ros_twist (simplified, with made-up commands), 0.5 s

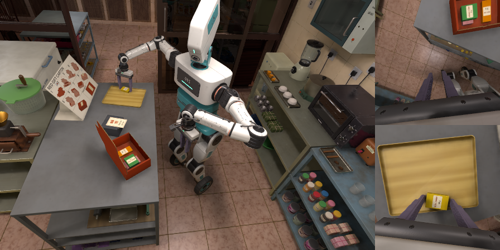R 279 -590 25, 7 5 -100, 55 -84 0, 83. L 341 250 186, 0 0 -100, 0 -100 0, 30. Base. Camera 828 751 1073, -49 -50 -71, -78 62 9

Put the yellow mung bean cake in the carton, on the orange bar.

right_twist: {linear: {x: 0.000, y: 0.000, z: -0.008}, angular: {x: 0.00, y: 0.00, z: 0.00}}
right_gripper: {position: 0.079}
left_twist: {linear: {x: 0.000, y: 0.000, z: 0.000}, angular: {x: 0.00, y: 0.00, z: 0.00}}
left_gripper: {position: 0.030}
cmd_vel: {linear: {x: 0.000, y: 0.000}, angular: {z: 0.000}}
